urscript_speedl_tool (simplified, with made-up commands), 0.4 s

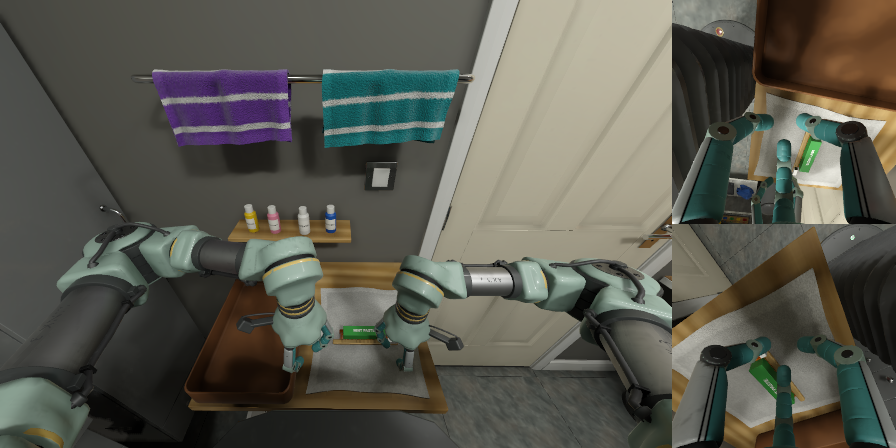R 144 537 258, 0 100 0, -87 0 -49, 36, tips 0 -26 147, 22 13 147, -23 13 147. L -64 469 226, 0 100 0, -65 0 76, 30, tips 0 25 146, 19 -11 146, -19 -11 146. Base. Head 0 35. Camera 599, 0 58 82, 100 0 0

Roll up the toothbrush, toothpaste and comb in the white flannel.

right: speedl(in_tool([0.034, 0.001, 0.009, 0.00, 0.00, 0.00]), a=5)
right: rq_move(191)
right: set_thumb([0.000, 0.000, 0.000])
right: set_index([0.000, 0.000, 0.000])
right: set_middle([0.000, 0.000, 0.000])
left: speedl(in_tool([-0.035, -0.051, 0.063, 0.00, 0.01, -0.40]), a=5)
left: rq_move(191)
left: set_thumb([0.000, 0.000, 0.000])
left: set_index([0.000, 0.000, 0.000])
left: set_middle([0.000, 0.000, 0.000])
set_base([0.000, 0.000, 0.000])
set_head([0.00, 0.00])
